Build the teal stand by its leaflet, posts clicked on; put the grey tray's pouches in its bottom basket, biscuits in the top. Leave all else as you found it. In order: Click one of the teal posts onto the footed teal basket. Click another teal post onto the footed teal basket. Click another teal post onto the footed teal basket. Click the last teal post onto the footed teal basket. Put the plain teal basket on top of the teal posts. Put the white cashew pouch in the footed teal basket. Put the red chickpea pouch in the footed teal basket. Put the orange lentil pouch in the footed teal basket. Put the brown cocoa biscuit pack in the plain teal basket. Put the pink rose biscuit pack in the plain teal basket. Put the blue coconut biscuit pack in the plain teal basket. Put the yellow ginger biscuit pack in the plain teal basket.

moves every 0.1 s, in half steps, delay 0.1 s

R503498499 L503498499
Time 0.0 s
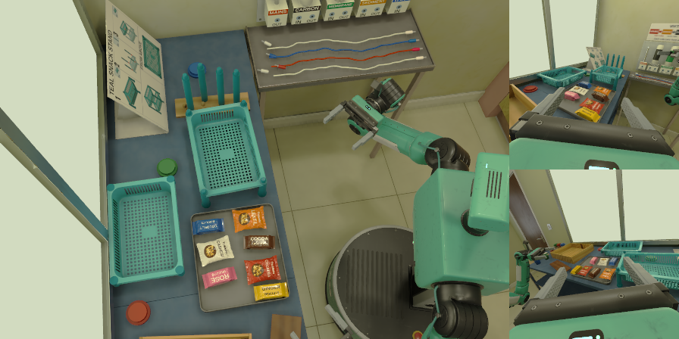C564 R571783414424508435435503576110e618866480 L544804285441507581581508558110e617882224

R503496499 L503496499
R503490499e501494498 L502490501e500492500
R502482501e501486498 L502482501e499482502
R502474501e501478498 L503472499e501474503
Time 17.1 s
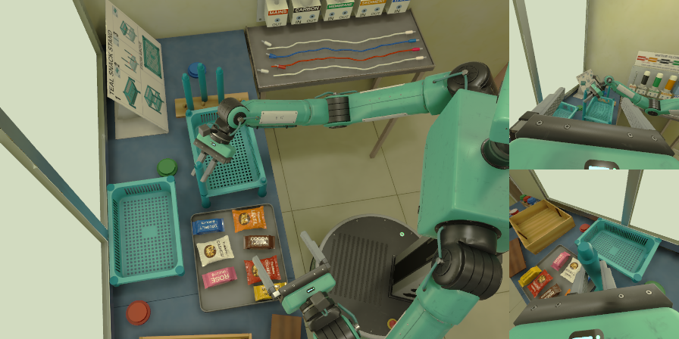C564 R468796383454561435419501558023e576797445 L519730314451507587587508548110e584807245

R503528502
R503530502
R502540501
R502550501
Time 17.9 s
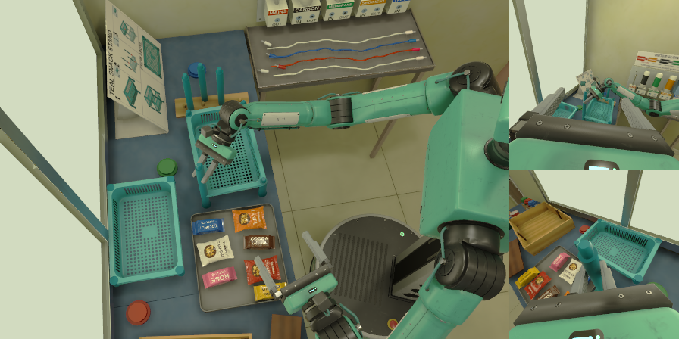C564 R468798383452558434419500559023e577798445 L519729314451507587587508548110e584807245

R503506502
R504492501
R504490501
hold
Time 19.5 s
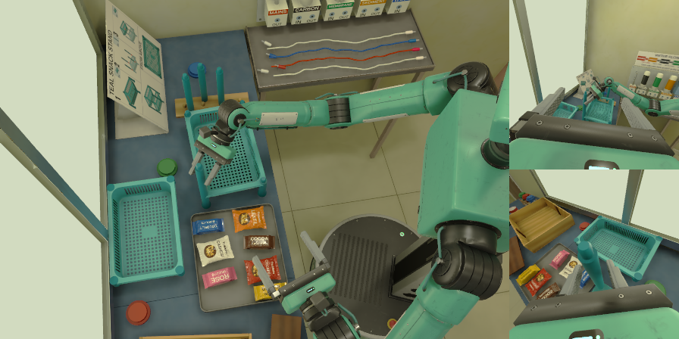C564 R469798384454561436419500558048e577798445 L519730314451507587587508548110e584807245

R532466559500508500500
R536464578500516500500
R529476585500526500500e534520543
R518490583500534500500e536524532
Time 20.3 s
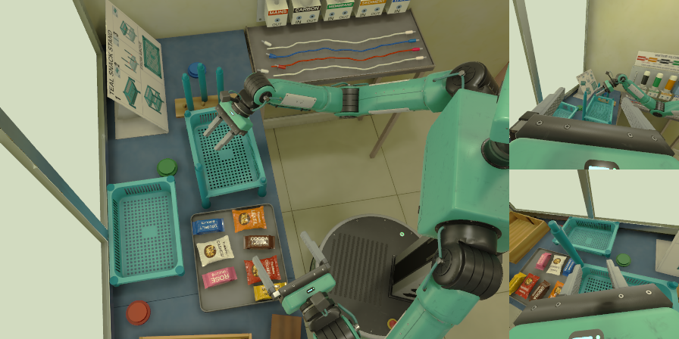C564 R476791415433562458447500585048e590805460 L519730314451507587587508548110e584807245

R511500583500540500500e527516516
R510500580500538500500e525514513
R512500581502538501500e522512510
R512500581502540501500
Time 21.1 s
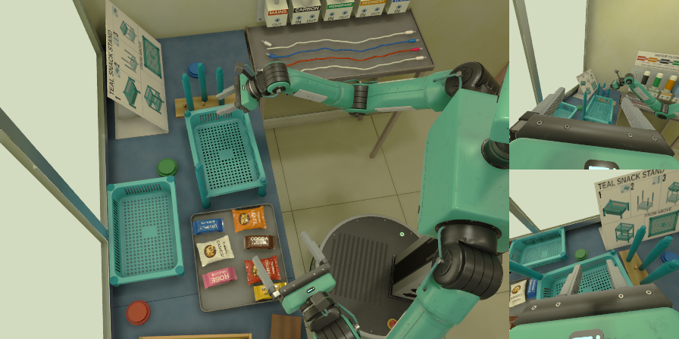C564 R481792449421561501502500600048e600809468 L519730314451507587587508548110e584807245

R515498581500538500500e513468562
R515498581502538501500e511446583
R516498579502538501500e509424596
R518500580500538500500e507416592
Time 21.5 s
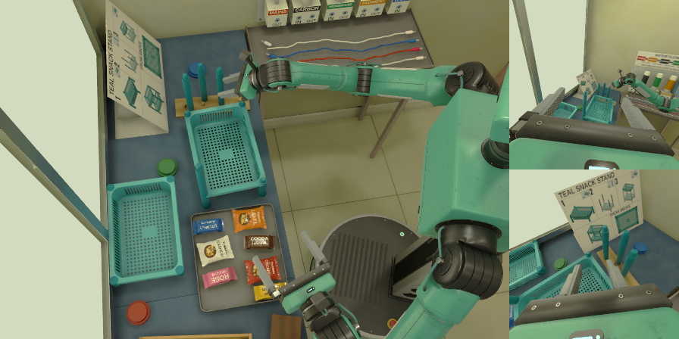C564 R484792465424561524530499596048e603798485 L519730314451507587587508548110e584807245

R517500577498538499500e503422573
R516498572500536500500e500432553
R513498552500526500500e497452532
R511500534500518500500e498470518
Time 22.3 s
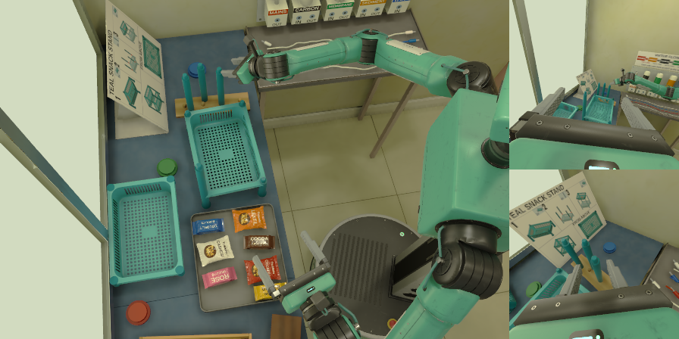C564 R487792482434561545555499583048e604782499 L519729315451507587587508548110e584807245

hold
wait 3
R501500498
hold
hold
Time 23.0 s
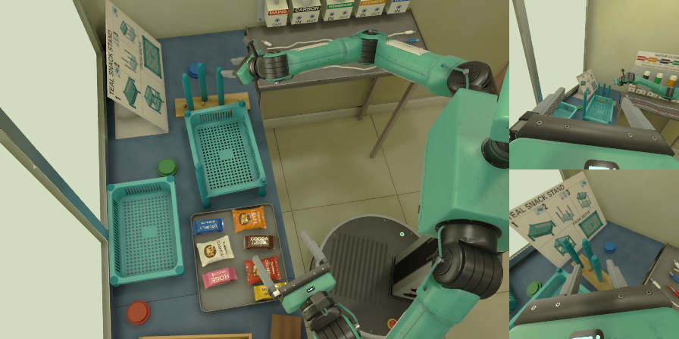C564 R487792482434561544555499583048e604782498 L519730314451507587587508548110e584807245

hold
R502502504500494500500
R501506506500486500500
R499510509500478500500
R498514511498470499500
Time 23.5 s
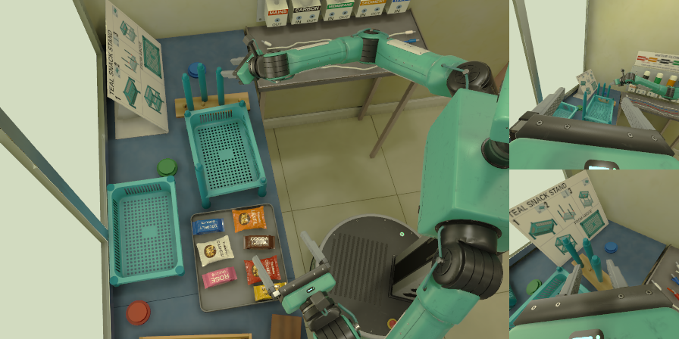C564 R487794483432561540549499587048e607782501 L519730314451507587587508548110e584807245

R498516513498464499500
R499518512499462502500
R499520512499462502500
R496526512500464500500
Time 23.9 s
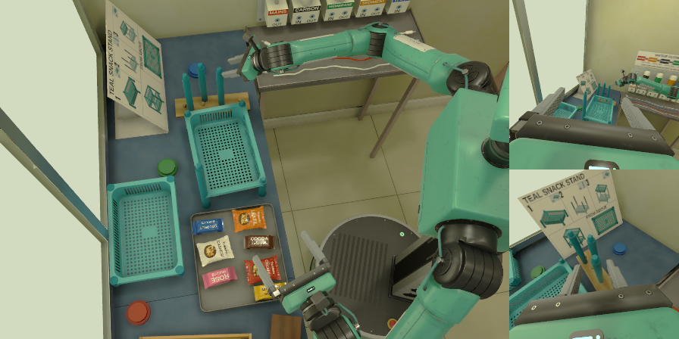C564 R486798485424561521526499597048e615780506 L519729315451507587587508548110e584807245

R483546510500474500500
R471570507500486500500
R466574503
R472564502
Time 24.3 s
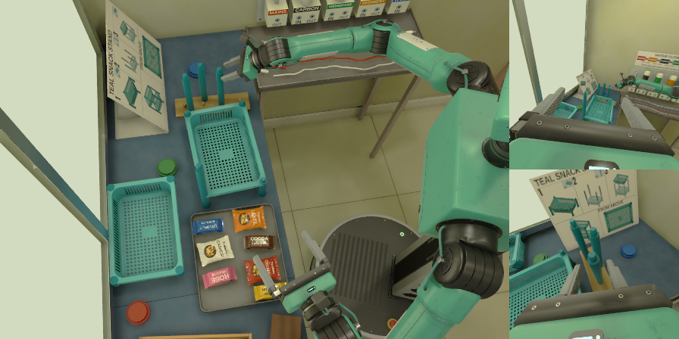C564 R480811487422562508510499600048e614782505 L519730315451508587587508548110e584807245

R480550501
R487536501
R493518500
hold
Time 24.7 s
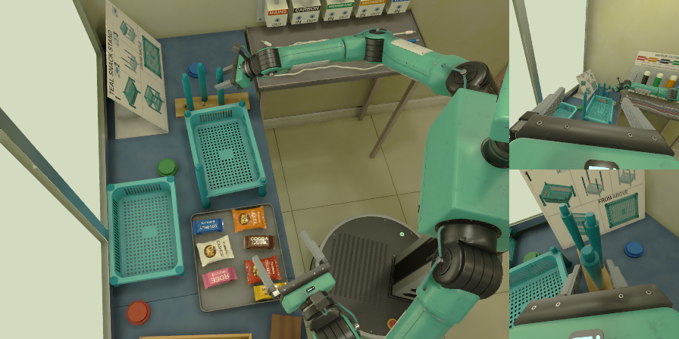C564 R477820488422562508510499599048e611785501 L519729315451507587587508548110e584807245

hold
R503496499499500502460
R502496501499500502460
R502498501500500500463
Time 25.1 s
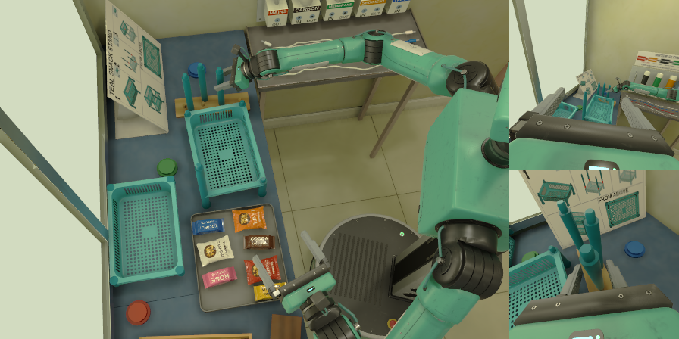C564 R477820488421561508510500599026e612785501 L519730315451507587587508548110e584807245

hold
hold
hold
R503480499
R503460499e493480510
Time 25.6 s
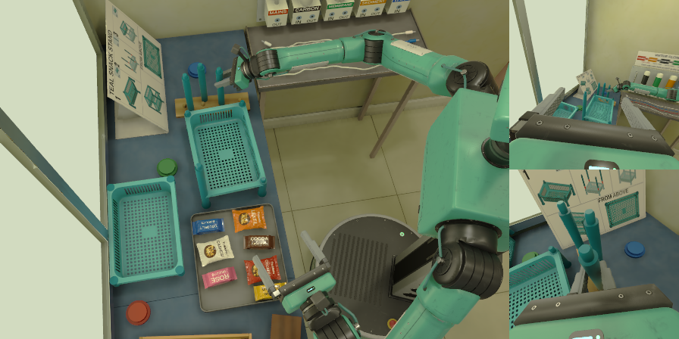C564 R477819488422562508510499599023e611785501 L519730315451507587587508548110e584807245

R503438499
R503428499
R502410497
R502404494500496500500
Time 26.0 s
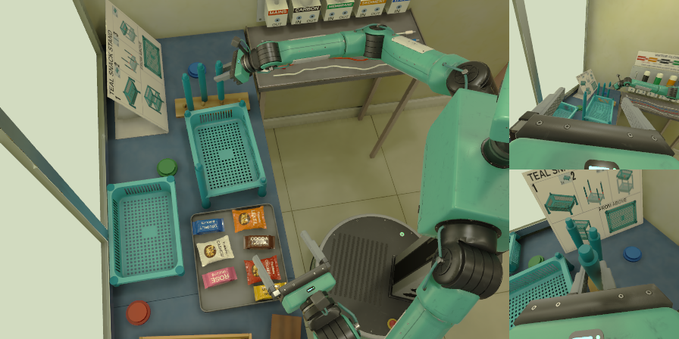C564 R477807488422562508510499599023e610779504 L519729315451507587587508548110e584807245

R500406483500486500500
R497422469500478500500
R497448459500472500500
R497472459500472500500
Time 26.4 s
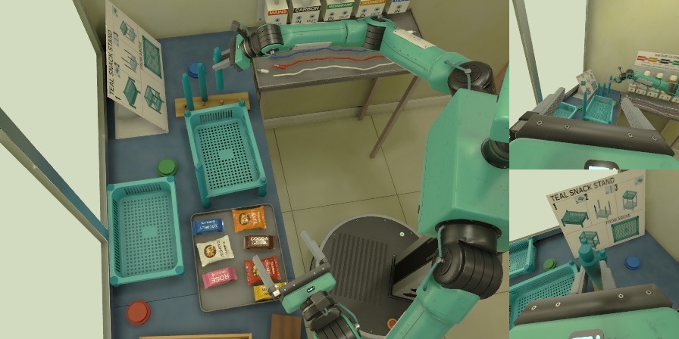C564 R476789483421562500499499600023e608772506 L519729315451507587587508548110e584807245

R497486469499478502500
R499490477499484502500
R501494488
hold
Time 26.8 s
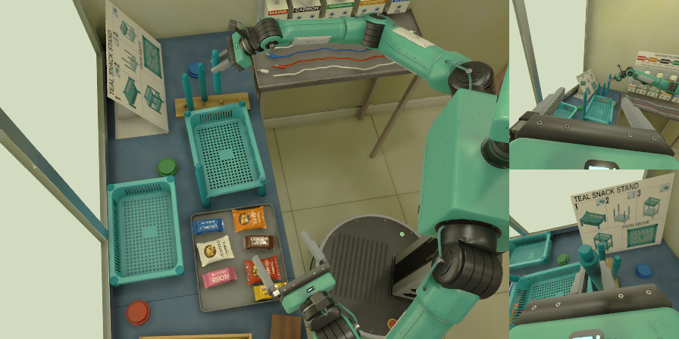C564 R475786477422561488484500599023e606771506 L519730315451507587587508548110e584807245

R503498499
hold
hold
R487500491
R470502480
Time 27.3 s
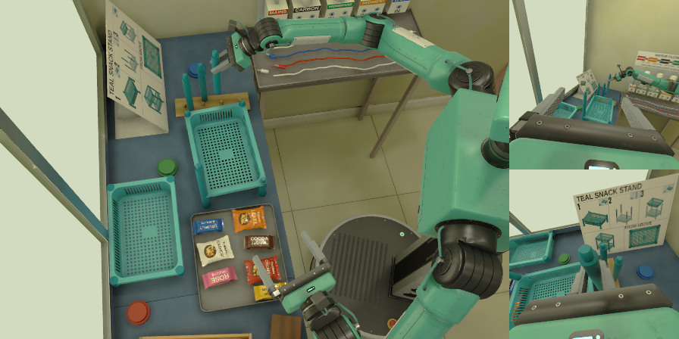C564 R473787476422561488484500599023e605772505 L519729315451507587587508548110e584807245

R449502465
R434504455
R423502449
R421504448
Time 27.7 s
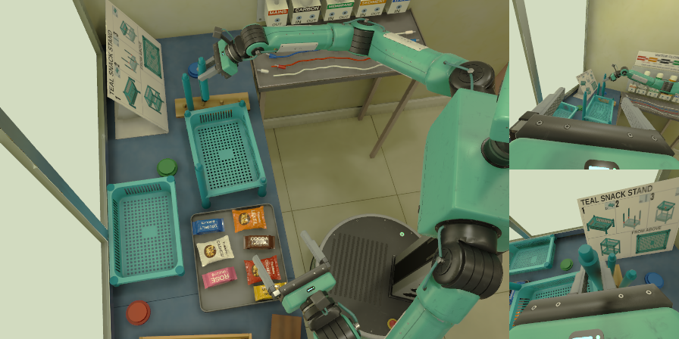C564 R460788468422562487484500599023e592772496 L519730315451508587587508548110e584807245

R432506454
R447512464
R472520481
R492526494
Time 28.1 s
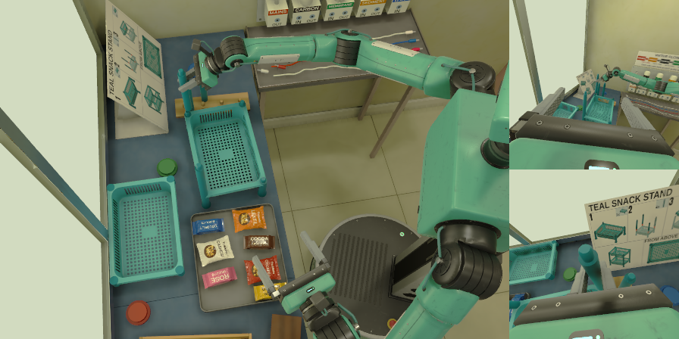C564 R448792460422562488484500599023e582771486 L519730314451507587587508548110e584807245

R503526502
R504520501
R504512501
hold
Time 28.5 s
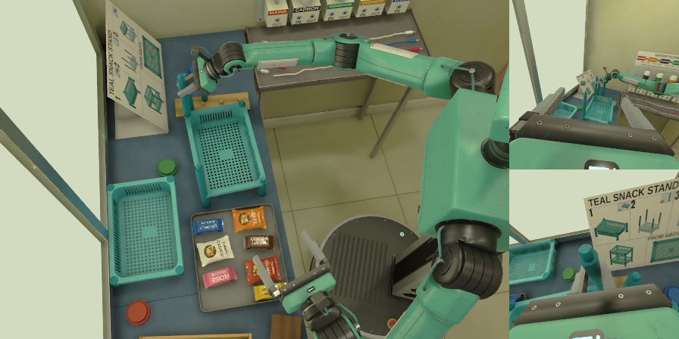C564 R448796460422561488484500599023e582773485 L519730314451507587587508548110e584807245

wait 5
R503496502
hold
hold
hold
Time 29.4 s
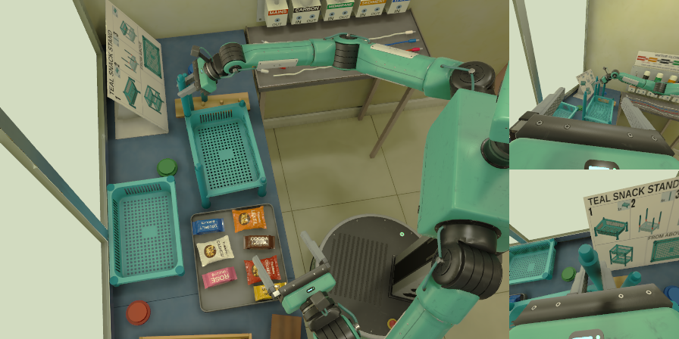C564 R448795460422561488484500599023e583773485 L519730314451507587587508548110e584807245

R503510502
R503522502
R502530501
R503532499
R502544501
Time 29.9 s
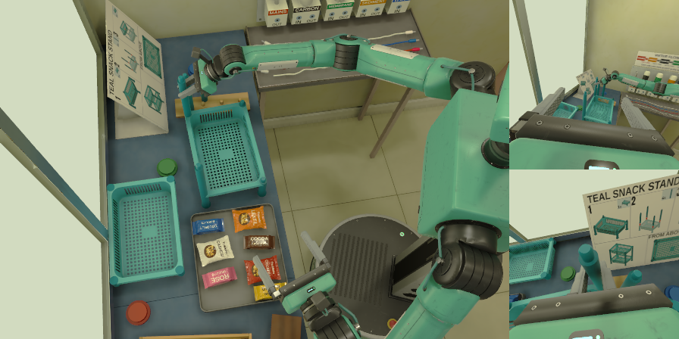C564 R449798461421561488484500599023e583774485 L519729314451507587587508548110e584807245

R501552503
R501554503
R501552503
R501538503
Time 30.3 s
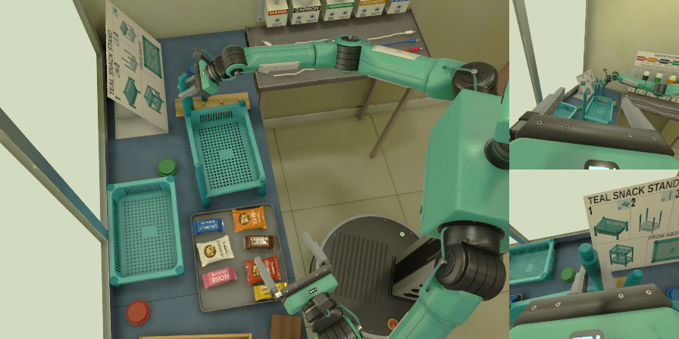C564 R449798460420559487484499599023e583775484 L520729314451507587587508548110e584807245

R501522503
R502508501
R504494501
R506492502
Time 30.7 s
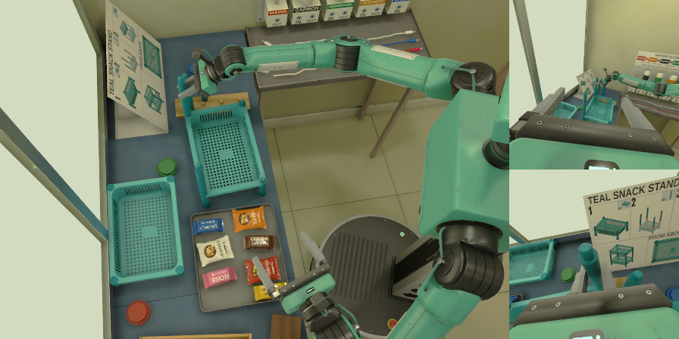C564 R448798460421560487484500599023e583775485 L518730314451508587587508548110e584807245

hold
hold
hold
hold
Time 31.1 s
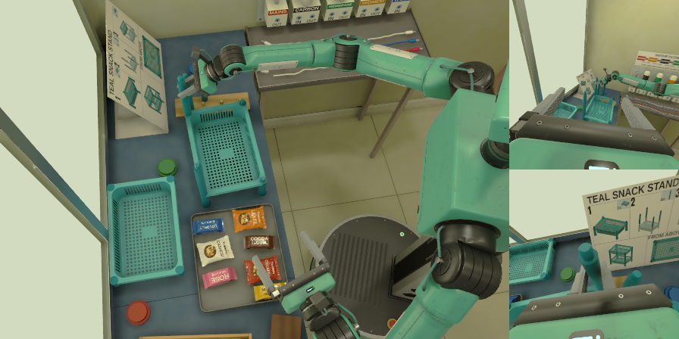C564 R448797461421560488485499599023e583774485 L519729314451507587587508548110e584807245

hold
R503502499498498496500
R504504498496498495525
R506504499
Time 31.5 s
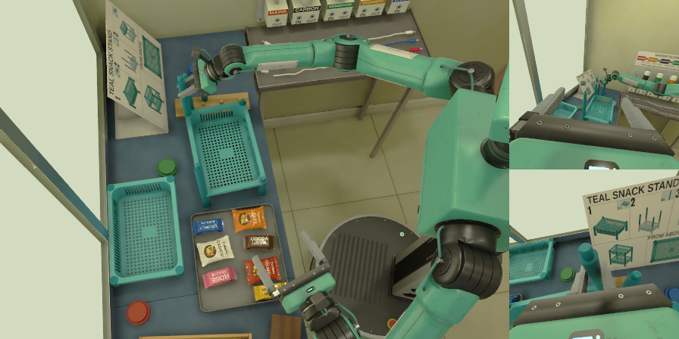C564 R448798460422561487484501599047e583774485 L519729314451507587587508548110e584807245

hold
hold
R504498501
R519488504
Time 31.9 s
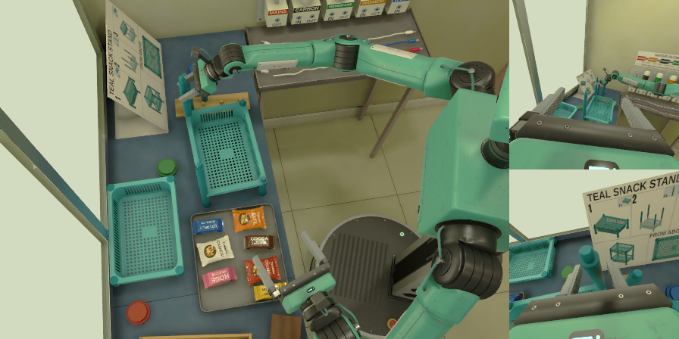C564 R449798460423562487484501599048e583774485 L519730314451507587587508548110e584807245

R538478509
R558470525500504500500
R571468544500510500500
R568480571500516500500
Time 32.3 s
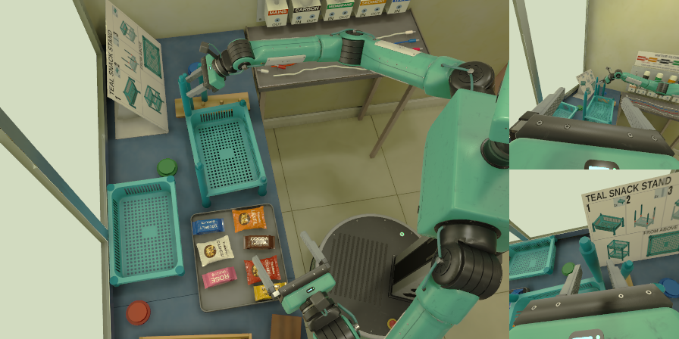C564 R461792467422562491489501599048e591774494 L519729314451507587587508548110e584807245

R556494592500522500500
R545506597500524500500e547496537
R538506589500524500500
R531506572501520498500
